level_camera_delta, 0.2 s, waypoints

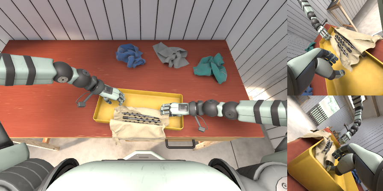R 111 635 233, -47 88 11, -88 -47 7, 34, tips 13 16 104, 17 63 105, 3 63 105, -11 63 102. L -136 594 275, 0 100 0, -100 0 5, 34, tips 13 -16 104, 17 -63 105, 4 -63 105, -10 -63 102. Base. Head 0 62. Camera 1514, 0 88 47, 100 0 0

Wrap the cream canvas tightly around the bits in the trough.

R500500500500500500502t500498500i500502500m500502500r500502500 L500500500500500500499t500500500i500500500m500499500r500500500 B500500500 E501499
